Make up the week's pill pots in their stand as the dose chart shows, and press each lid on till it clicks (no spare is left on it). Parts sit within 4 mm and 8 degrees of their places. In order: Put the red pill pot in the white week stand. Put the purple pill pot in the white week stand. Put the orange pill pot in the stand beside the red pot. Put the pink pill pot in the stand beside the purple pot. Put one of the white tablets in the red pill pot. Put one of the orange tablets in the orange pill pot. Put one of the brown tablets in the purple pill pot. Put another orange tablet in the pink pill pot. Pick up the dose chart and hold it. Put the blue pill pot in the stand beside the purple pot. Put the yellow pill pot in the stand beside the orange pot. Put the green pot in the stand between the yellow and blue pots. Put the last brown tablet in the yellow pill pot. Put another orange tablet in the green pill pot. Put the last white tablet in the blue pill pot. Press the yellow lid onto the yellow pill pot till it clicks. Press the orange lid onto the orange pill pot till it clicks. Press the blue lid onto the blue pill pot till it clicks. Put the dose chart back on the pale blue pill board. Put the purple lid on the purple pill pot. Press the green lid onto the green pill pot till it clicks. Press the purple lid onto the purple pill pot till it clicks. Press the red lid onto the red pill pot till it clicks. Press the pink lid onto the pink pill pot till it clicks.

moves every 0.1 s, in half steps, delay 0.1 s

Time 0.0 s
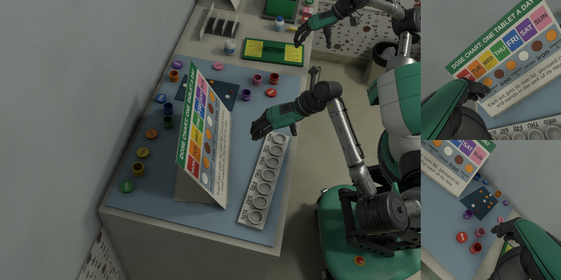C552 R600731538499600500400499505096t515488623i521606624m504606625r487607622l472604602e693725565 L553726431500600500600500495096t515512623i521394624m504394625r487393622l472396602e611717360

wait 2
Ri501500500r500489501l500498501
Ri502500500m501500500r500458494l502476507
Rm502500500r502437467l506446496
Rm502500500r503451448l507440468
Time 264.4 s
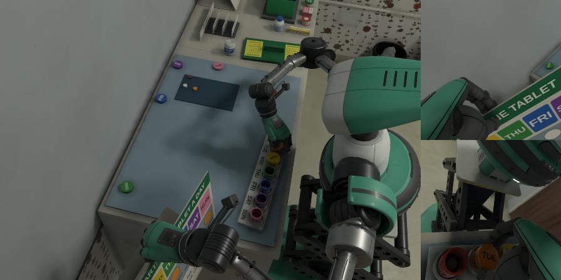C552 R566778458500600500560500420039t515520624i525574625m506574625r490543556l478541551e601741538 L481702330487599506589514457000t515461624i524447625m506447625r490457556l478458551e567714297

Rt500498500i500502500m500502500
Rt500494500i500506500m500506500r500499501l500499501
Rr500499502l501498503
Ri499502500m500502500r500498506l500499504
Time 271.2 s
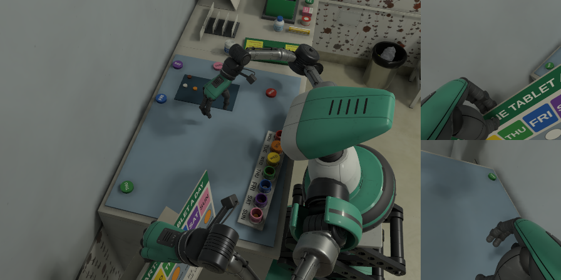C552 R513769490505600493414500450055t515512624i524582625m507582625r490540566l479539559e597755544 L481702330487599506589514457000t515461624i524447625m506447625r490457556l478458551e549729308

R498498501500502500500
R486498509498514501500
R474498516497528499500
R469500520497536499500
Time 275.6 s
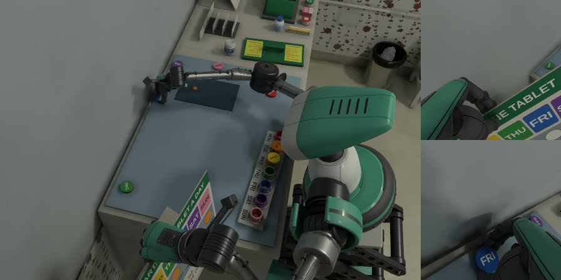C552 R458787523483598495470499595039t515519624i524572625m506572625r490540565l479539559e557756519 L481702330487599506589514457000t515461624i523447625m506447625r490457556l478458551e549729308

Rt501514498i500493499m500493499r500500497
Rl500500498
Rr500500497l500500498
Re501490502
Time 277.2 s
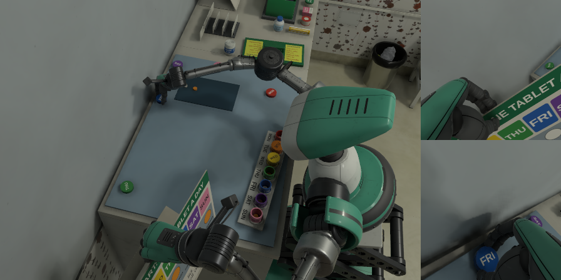C552 R458787522483598495470499595038t515519624i524571625m506572625r490543556l478542551e558738518 L481702330487599506589514457000t515461624i524447624m507447624r490457556l478458551e549729308

Rt501509499
R500494500t501510498
R500474500500498500500t501511498
R503450497500494500500i499495499m500495498
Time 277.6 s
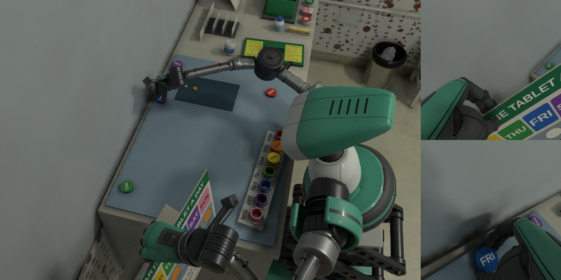C552 R458786522483598495470500595038t515519624i524571625m506572625r490543556l478542551e558738518 L481702330487599506589514457000t515461624i524447624m507447624r490457556l478458551e549729308

R513430489500482500500e524468513
R524428477499468503500t500511498i499494499m500494498e538464529
R536446464499462503500t500512498
R543472455499462503500t501513498
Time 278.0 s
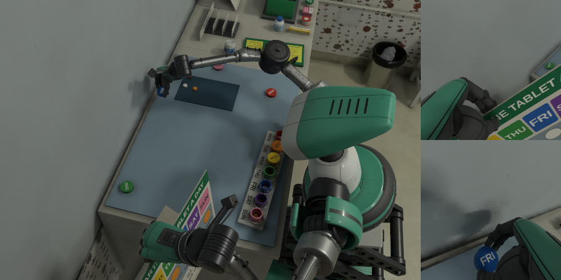C552 R460774520483598493458499591038t515519624i524571625m506572625r490543556l478542551e563733521 L481702330487599506589514457000t515461624i524447624m507447624r490457556l478458551e549729308

R544486452496460501500i499494499
R543492455496460501500
R541496455496460501500
R540496458496462501500 Lt501489497i499504499
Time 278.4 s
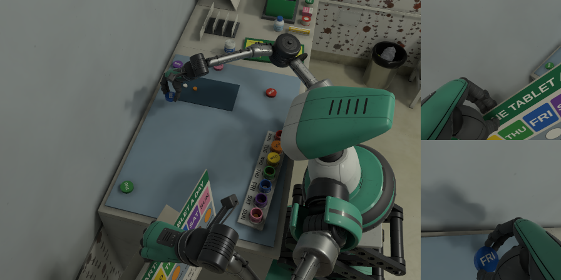C552 R469770510484598488434499575038t515519624i523571625m506572625r490543556l478542551e573732529 L481702330487599506589514457000t515461624i524447624m507447624r490457556l478458551e549729308

R539498461496462501500
R537498461496460501500t500512498
R535496462496460501500e532506518
R533496463496462499500
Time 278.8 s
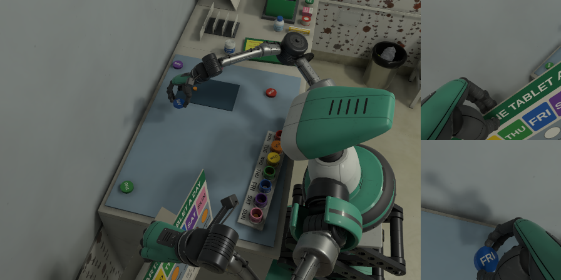C552 R478770500488598481414499550038t515519624i523571625m506572625r490543556l478542551e580735535 L481702330487599506589514457000t515461624i524446625m507447624r490457556l478458551e549729308

R532496465496462499500
R532496465496460499500
R532496465496460501500
R532498465496462501500
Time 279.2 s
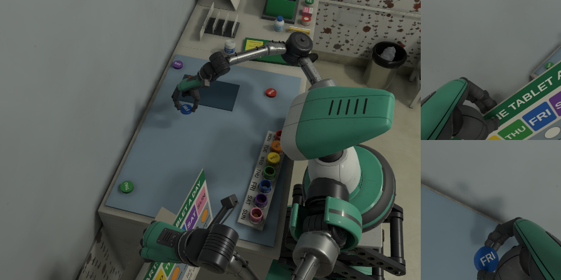C552 R484769493493597477404500528038t515519624i523571625m506572625r490543556l478542551e586737538 L481702330487599506589514457000t515461624i524446625m507447625r490457556l478458551e549729308

R531496468496462499500
R530496466496460499500
R529498468497462499500e508502506
R529496468497462499500
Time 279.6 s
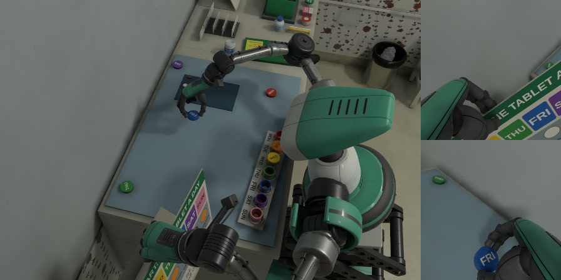C552 R491769486500597474400500499038t515519624i523571625m506572625r490543556l478542551e588739540 L481702330487599506589514457000t515461624i524446625m507447625r490457556l478458551e549729308

R528494466496460499500
R528498466496460499500
R529498468495462498500t501511498
R528496466497462497500
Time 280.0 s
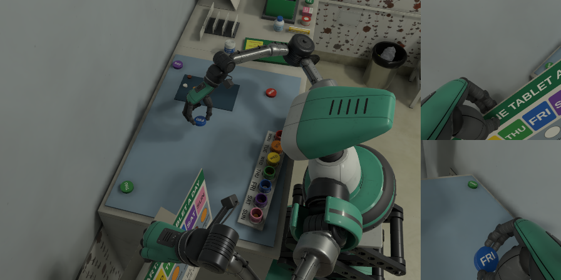C552 R498768478509596474405500468038t515519624i523571625m506572625r490543556l478542551e588741540 L481702330487599506589514457000t515461624i524446625m507447625r490457556l478458551e549729308

R528496466497462499500
R527498469497464499500
R517498483497478499500
hold
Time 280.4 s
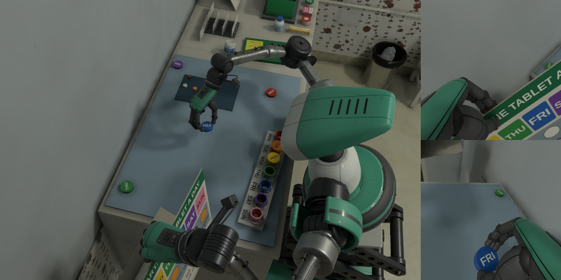C552 R503768472516596475416500446038t515519624i523571625m506572625r490543556l478542551e586742539 L481702330487599506589514457000t515461624i524446625m507447624r490457556l478458551e549729308

hold
R503500497500498500500
R512498485497484499500e495498498
R525496474497470497500e487498494
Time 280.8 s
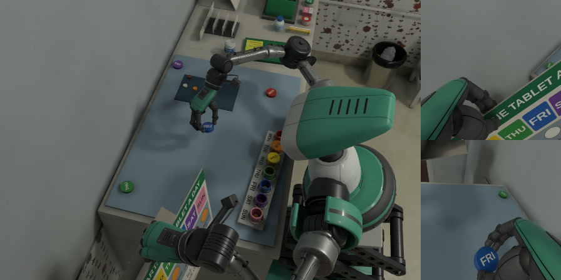C552 R504768470517595475419500442038t515519624i523571625m506572625r490543556l478542551e585742539 L481702330487599506589514457000t515461624i524446625m507447625r490457556l478458551e549729308

R529496468497464497500e480500490
R528498466497462499500
R528498466497460499500
R530498466499460496500
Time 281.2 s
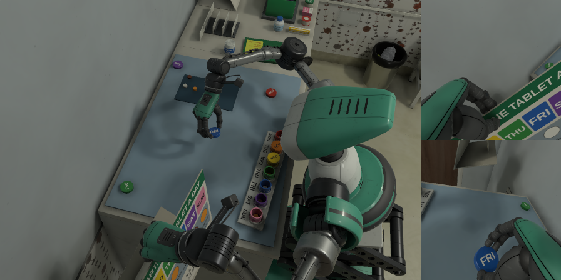C552 R510767464525595479437500423038t515519624i523571625m506572625r490543556l478542551e581742537 L481702330487599506589514457000t515461624i524446625m507447625r490457556l478458551e549729308

R530496464499462496500
R530496464499462498500
R530496466497462499500e469496479
R532496465497462497500
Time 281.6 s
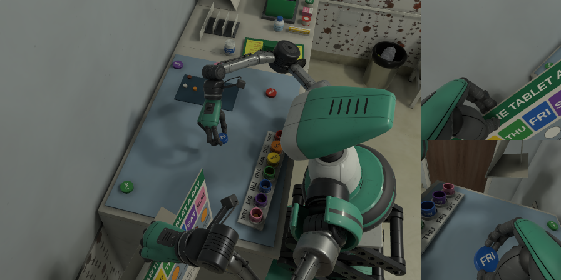C552 R517767456531594487461500408038t515519624i523571625m506572625r490543556l478542551e575743534 L481702330487599506589514457000t515461624i524446625m507447625r490457556l478458551e549729308

R531496463499462496500
R531498461499460496500
R533496461499460498500
R533496463499462498500
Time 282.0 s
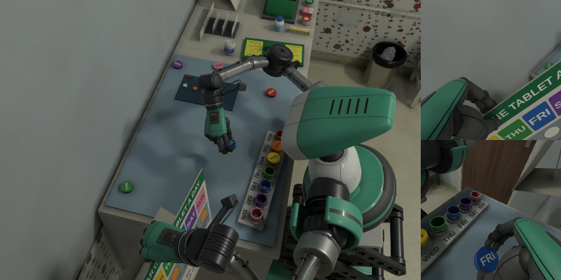C552 R522766450535593494485500401038t515519624i523571625m506572625r490543556l478542551e568743529 L481702330487599506589514457000t515461624i524446625m507447624r490457556l478458551e549729308

R535496460501462497500e467494467
R536496459501462496500e466492463
R538496457501462496500e464492458
R538496457499462496500
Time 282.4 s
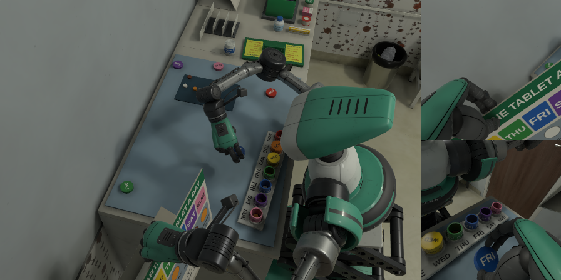C552 R530766442537593505514500401038t515519624i523571625m506572625r490543556l478542551e560743522 L481702330487599506589514457000t515461624i524446625m507447625r490457556l478458551e549729308

R539496456499462498500
R541498455501462497500
R544498450501462497500
R545498448501462497500e468494441
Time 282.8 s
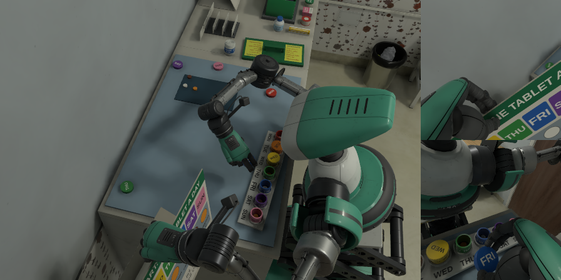C552 R538765433536592516541500409038t515519624i523571625m506572625r490543556l478542551e553742512 L481702330487599506589514457000t515461624i524446625m507447625r490457556l478458551e549729308

R550500444501462497500e469494437
R552504443501462497500t502512498e472494434
R549510448501468497500e477500440
R540510456499476498500e484498450
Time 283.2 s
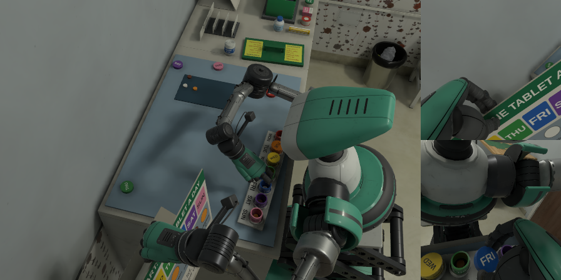C552 R548766421532591527565500424038t515519624i523571625m506572625r490543556l478542551e547741499 L481702330487599506589514457000t515461624i524446625m507447625r490457556l478458551e549729308

R525510474499486498500e489506470
hold
hold
hold
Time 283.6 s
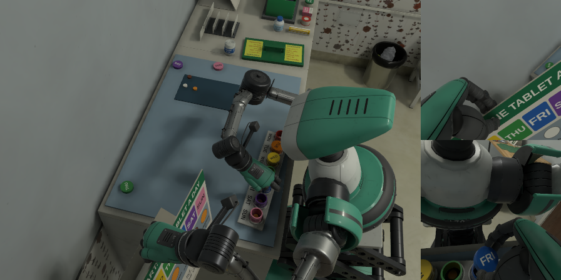C552 R553768415529591531573499432038t516519624i523571625m506572625r490543556l478542551e544742492 L481702330487599506589514457000t515461624i524446625m507447625r490457556l478458551e549729308

R498506501499502503500
R496514501
R492520503499500503500
R492520503
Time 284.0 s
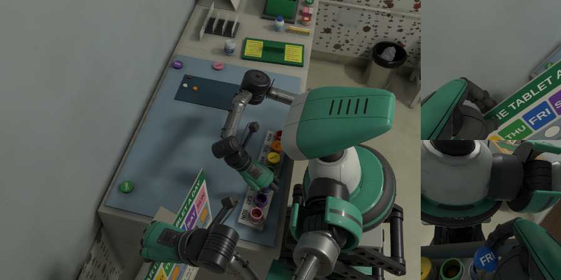C552 R552769416529591530573500431038t516519624i523571625m506572625r490543556l478542551e544742492 L481702330487599506589514457000t515461624i524446625m507447625r490457556l478458551e549729308

R496518501498500501500
R500516500498500501500
R502512499
R501508502 Lt501489496i499506498
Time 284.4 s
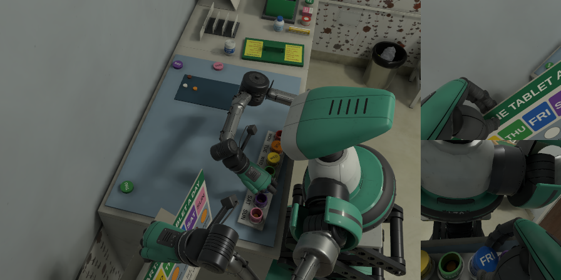C552 R551773416528591529573499432038t516519624i523571625m506572625r490543556l478542551e544745493 L481702330487599506589514457000t515461624i524446625m507447625r490457556l478458551e549729308

R503504503
R504500505t500512498
R506500504
R506500504
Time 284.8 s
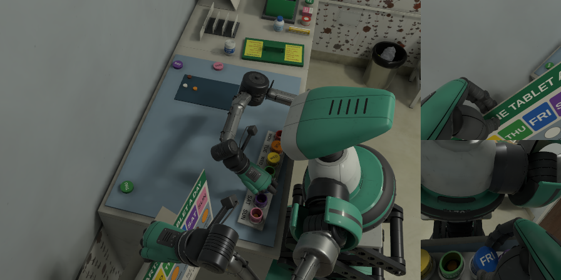C552 R551774416528592529573500432038t515519624i523571625m506572625r490543556l478542551e544746494 L481702330487599506589514457000t515461624i524447625m507447625r490457556l478458551e549729308

R506500504
R504500505
R503502503499500503500
R503502501495500504500e503494509
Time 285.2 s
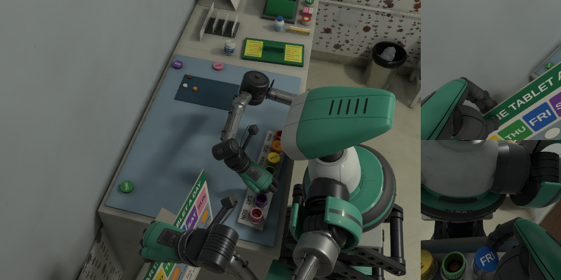C552 R552775417528592529573500432038t515519624i523571625m506572625r490543556l478542551e544746495 L481702330487599506589514457000t515461624i524447625m507447624r490457556l478458551e549729308

R503500503490500508500
R504500505486500514500
R506502504483500517500
R506502504482500515500
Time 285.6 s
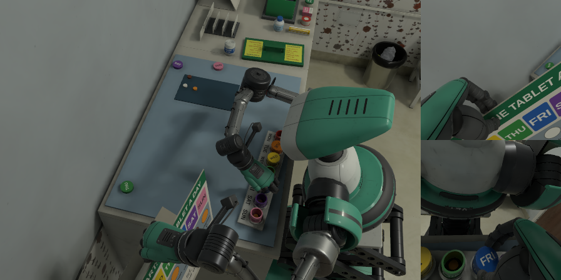C552 R552775417521595522573500432038t515519624i523571625m506572625r490543556l478542551e546745498 L481702330487599506589514457000t515461624i524447625m507447624r490457556l478458551e549729308

R504504505484500514500
R503502503488500513500
R503500501492500507500
hold
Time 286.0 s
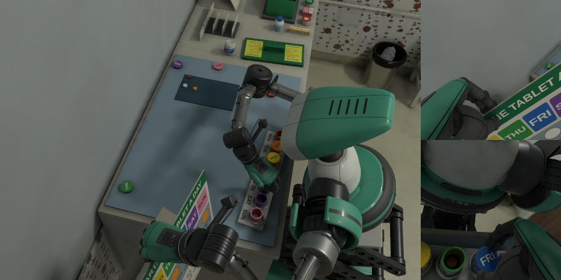C552 R553776418512599512573500432038t515519624i523571625m506572625r490543556l478542551e548747504 L481702330487599506589514457000t515461624i524447625m507447625r490457556l478458551e549729308

R500500500
Lt502488496i498505498m499506498
hold
hold
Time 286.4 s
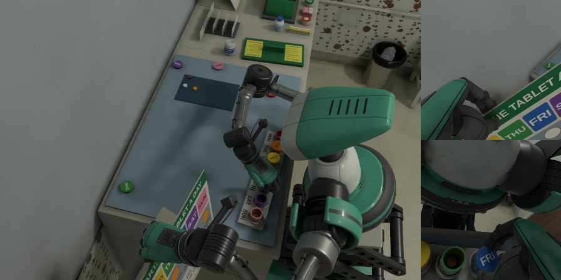C552 R553776418511599511573499432038t515519624i523571625m506572625r490543556l478542551e548747505 L481702330487599506589514457000t515461624i524447625m507447625r490457556l478458551e549729308

hold
R502500499t501520496i499490498m500491498r500500501l500500501
R502502499t502531491i498484496m500486495
R503506501t503533489i498483495m500484494
